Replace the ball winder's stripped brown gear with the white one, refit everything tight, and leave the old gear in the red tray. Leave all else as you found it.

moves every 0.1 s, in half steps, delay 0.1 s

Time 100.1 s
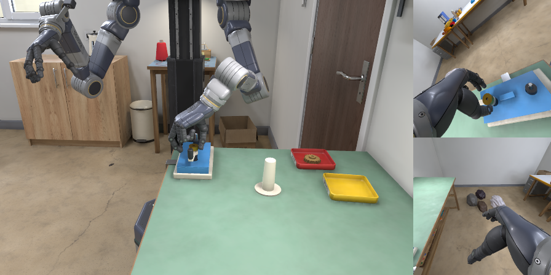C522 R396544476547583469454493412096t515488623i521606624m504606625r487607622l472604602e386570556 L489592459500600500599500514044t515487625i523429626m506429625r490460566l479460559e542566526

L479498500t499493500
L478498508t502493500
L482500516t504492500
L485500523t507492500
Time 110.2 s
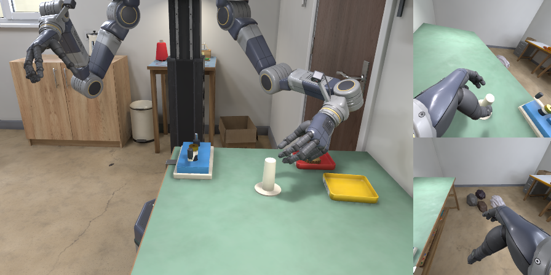C522 R396544476547583469454493412096t515488623i521606624m504606625r487607622l472604602e386570556 L551585436424564508511500599053t515487624i524419625m506419625r490460566l479461560e561558527

hold
L497498503
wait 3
L493512504t500494500i500505500m500505500
L485524505
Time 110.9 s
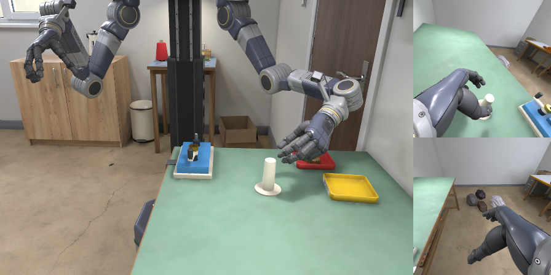C522 R396544476547583469454493412096t515488623i521606624m504606625r487607622l472604602e386571556 L551584436424564508511500599053t515487624i524419625m506419625r490460566l479461560e561558527

L481530506i500505500m500505500
L481528503t500496500i500505500m500505500
L484526503i500505500m500505500
L485522505t500497500i500505500m500505500
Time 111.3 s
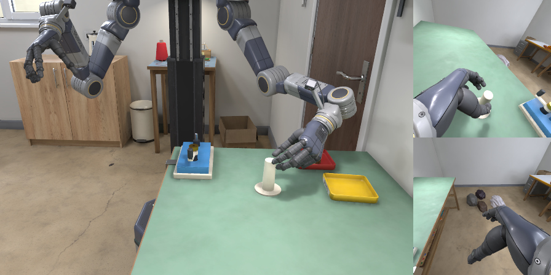C522 R396544476547583469454493412096t515488623i521606624m504606625r487607622l472604602e386571556 L547591436424564508511500599041t515481624i524426625m506425625r490460566l479461560e559560528

L487520503t500497500i500504500m500505500
L487520503t500497500i500504500m500505500
L493512504t500497500i500504500m500505500
Lt500496500i500504500m500505500
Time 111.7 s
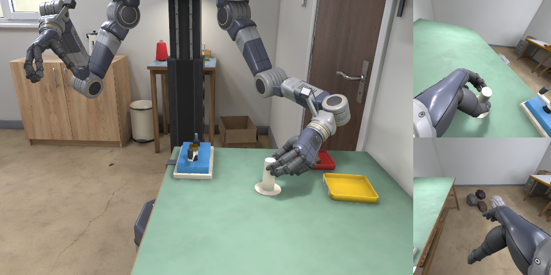C522 R396544476547583469454493412096t515488623i521606624m504606625r487607622l472604602e386571556 L544596436424564508511500599031t515478624i524431625m506432625r490460566l479461560e557562529

Li500504500m500505500
Lt500501500i500504500m500499500
Li500505500m500499500
Lt500496500i499501500m500503499
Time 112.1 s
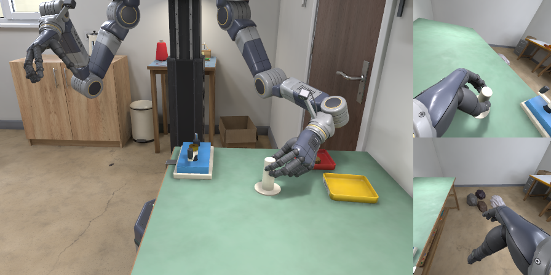C522 R396544476547583469454493412096t515488623i521606624m504606625r487607622l472604602e386571556 L544596437424564508511500599026t515477624i524436625m506435626r490460566l479461560e557562529

L498496501t501487498i499503499m500507498r500500498l500499498
L500488503t501486497r500500497l501500497
L497478505t501487497i499505498m500506498l501500497
L486468514t501486497i499507498m500507498r500500497l501500497
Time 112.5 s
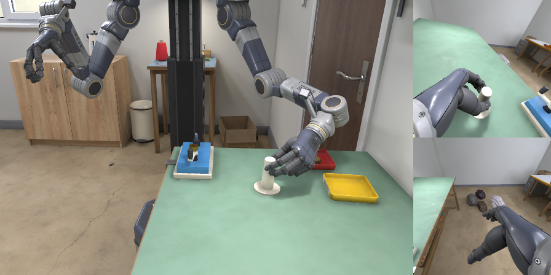C522 R396544476547583469454493412096t515488623i521606624m504606625r487607622l472604602e386571556 L544595436424564508511500599024t515475624i524436626m506436625r490460565l479461558e557562529

L471460530m499508497r500500497
L454458547t501485496i499507498l500500498
L441458561t501483495i499508497m499509496r500500497l500500498
L435458566t501481494i499509497l500500498
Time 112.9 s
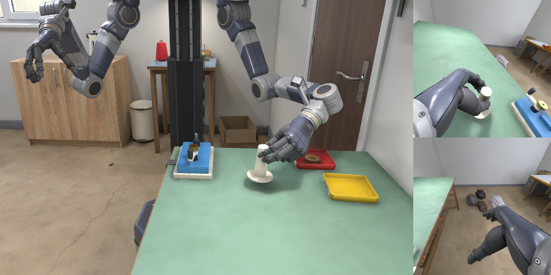C522 R396544476547583469454493412096t515488623i521606624m504606625r487607622l472604602e386571556 L538588442424564508511500599023t515475624i524437625m506436625r490460561l479461555e554568535

L432460568502502499500m500510496r500499497l500499498
L432464568l500499498
L432466568r500499498
L431470570
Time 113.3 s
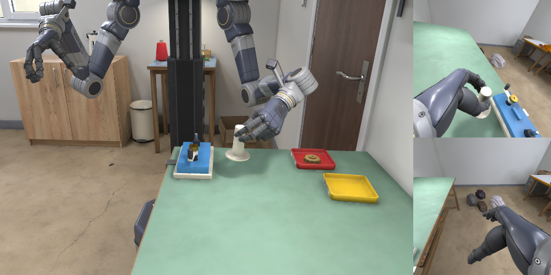C522 R396544476547583469454493412096t515488623i521606624m504606625r487607622l472604602e386570556 L524580457425565508511500599023t515475624i524437625m506437625r490459558l478460553e546577547

L431472570t501481495r500499499l500499499
L431474570
L431476570
L434484567r500499499
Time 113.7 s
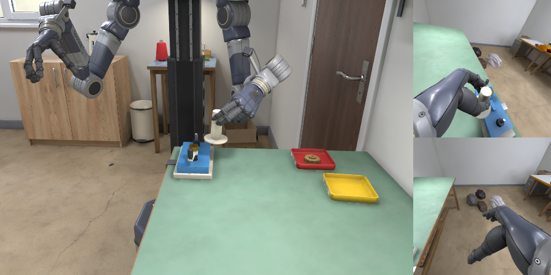C522 R396544476547583469454493412096t515488623i521606624m504606625r487607622l472604602e386570556 L508574472424565508511500599023t515475624i524437625m506437625r490458557l478459551e537581558

L440492562
L457504545
L478514527502500499500
L492512512
